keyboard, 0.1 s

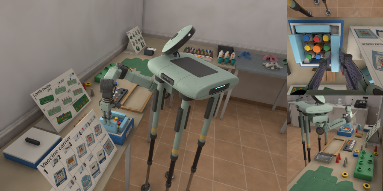R -166 796 968, 0 100 0, -31 0 -95, 23. Base. Camera 949, 3 53 85, 100 -7 0

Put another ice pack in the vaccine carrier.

> f13 x10
